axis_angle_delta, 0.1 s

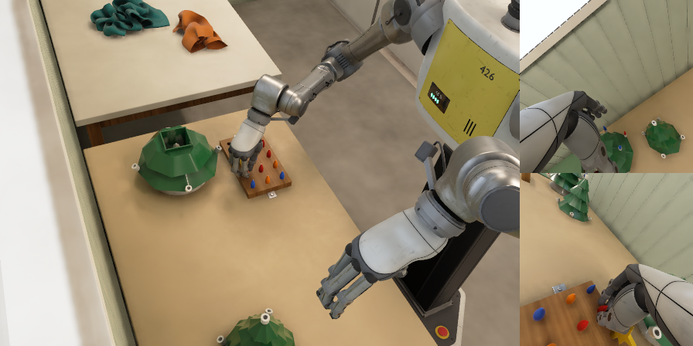R 480 -280 41, 0 0 -100, 87 49 0, 10, tips 16 36 134, 26 62 136, 7 63 136, -11 43 71. L 563 300 442, 0 0 -100, -100 0 0, 104, tips 9 10 133, 25 -112 135, 6 -113 135, -11 -113 131. Base. Camera 875 543 1059, -31 -59 -75, -91 41 6

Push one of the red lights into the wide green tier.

right position: 0.0 0.0 -0.3; rotation: -0.44 -0.90 0.02 0.1; gripper: 0.0; thumb: 0.1 0.4 0.0; index: 0.0 -0.6 0.0; middle: 0.0 -0.6 0.0; ring: 0.0 0.0 0.0
left position: 0.0 0.0 0.0
